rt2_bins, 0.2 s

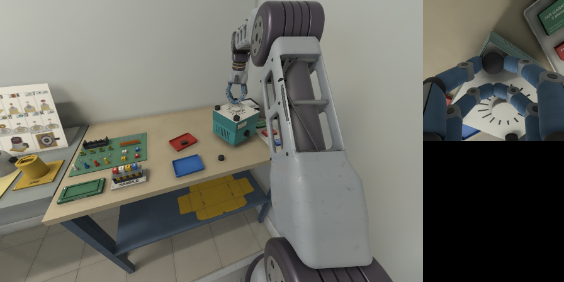R 985 -198 170, 1 0 -100, -59 -81 0, 21, tips 19 -19 147, 18 19 147, -18 5 142, -18 -6 142. Base. Head -19 39. Camera 321 162 503, 74 -26 -63, -33 -94 0

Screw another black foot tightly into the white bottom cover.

0 133 131 127 128 130 39 241 128 128 128 128 128 128 128 128 128 128 128 128 128 128 128 128 128
